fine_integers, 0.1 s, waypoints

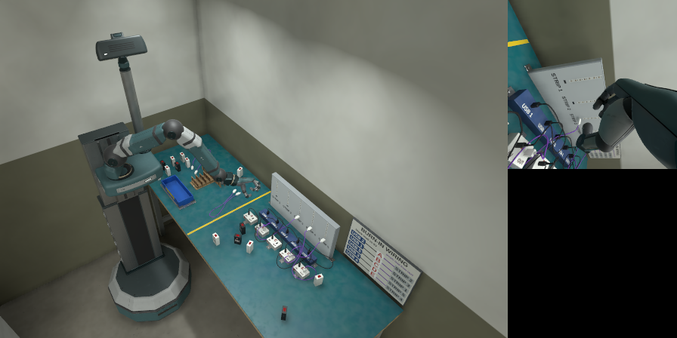R 445 588 224, 61 22 -76, -2 97 26, 19, tips 17 23 106, 17 70 107, 6 43 75. Base. Camera 1605 -241 1617, -62 44 -65, 57 82 1
44522,58751,22415,878,24608,3344,1885,1745,2292,10619,1684,7040,10746,617,4314,7469,0,0,0

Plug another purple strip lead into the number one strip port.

40823,59483,21105,2602,26165,4340,1874,1718,2242,10618,1694,7057,10740,619,4315,7481,-11,0,11
